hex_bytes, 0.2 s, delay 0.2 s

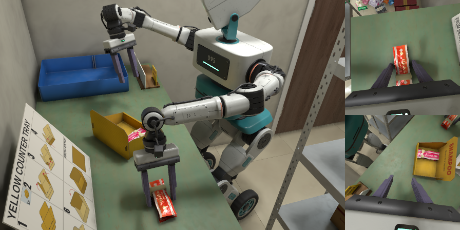R -164 574 1076, 23 95 -20, -66 0 -75, 66. L -11 728 577, 12 94 -32, -94 0 -34, 68. Base. Camera 748, 2 58 82, 100 -3 0

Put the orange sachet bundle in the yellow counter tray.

8008008008008008007CD830801779800800800AFB800800800
